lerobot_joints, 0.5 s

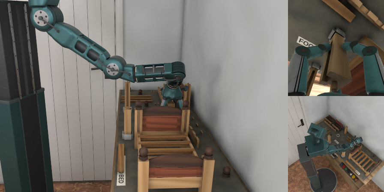R joints -12 49 47 41 -104 84, 578 185 121, -2 2 -100, 44 -90 -3, 31, tips 0 -21 152, 21 12 151, -22 13 152. Torso joints 766. Base. Camera 828 -959 580, -30 90 -30, 95 32 2
{"j1.pos": -12.3, "j2.pos": 49.4, "j3.pos": 47.1, "j4.pos": 41.5, "j5.pos": -104.3, "j6.pos": 83.9, "grip.pos": 21, "thumb_x.pos": 0.0, "thumb_y.pos": -21.3, "thumb_z.pos": 151.5, "index_x.pos": 21.3, "index_y.pos": 12.3, "index_z.pos": 151.4, "middle_x.pos": -22.5, "middle_y.pos": 13.0, "middle_z.pos": 151.8, "t1.pos": 766.1, "forward.pos": 0.0, "left.pos": 0.0, "turn_left.pos": 0.0}

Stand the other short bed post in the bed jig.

{"j1.pos": -12.4, "j2.pos": 49.8, "j3.pos": 40.5, "j4.pos": 40.7, "j5.pos": -99.4, "j6.pos": 79.9, "grip.pos": 11, "thumb_x.pos": -0.5, "thumb_y.pos": -20.1, "thumb_z.pos": 150.9, "index_x.pos": 10.2, "index_y.pos": 10.3, "index_z.pos": 147.3, "middle_x.pos": -8.5, "middle_y.pos": 10.0, "middle_z.pos": 146.8, "t1.pos": 766.1, "forward.pos": 0.0, "left.pos": 0.0, "turn_left.pos": 0.0}
